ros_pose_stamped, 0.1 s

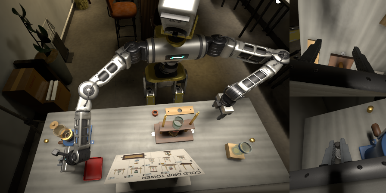R 506 -650 890, 0 -77 -64, -100 0 0, 13. L 320 240 923, 0 0 -100, 100 -2 0, 74. Base. Camera 641 -206 1705, -51 3 -86, 10 100 -2
right_pose: {position: {x: 0.5060, y: -0.6499, z: 0.8895}, orientation: {x: 0.640, y: -0.640, z: 0.301, w: 0.299}}
right_gripper: {position: 0.0126}
left_pose: {position: {x: 0.3204, y: 0.2398, z: 0.9233}, orientation: {x: -0.713, y: -0.701, z: -0.002, w: 0.001}}
left_gripper: {position: 0.0741}
base: {forward: 0.0000, left: 0.0000, turn_left: 0.000}

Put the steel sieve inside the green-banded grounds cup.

right_pose: {position: {x: 0.5143, y: -0.6139, z: 0.9256}, orientation: {x: 0.667, y: -0.614, z: 0.309, w: 0.289}}
right_gripper: {position: 0.0003}
left_pose: {position: {x: 0.3204, y: 0.2400, z: 0.9232}, orientation: {x: -0.713, y: -0.701, z: -0.002, w: 0.001}}
base: {forward: -0.0001, left: 0.0000, turn_left: 0.000}
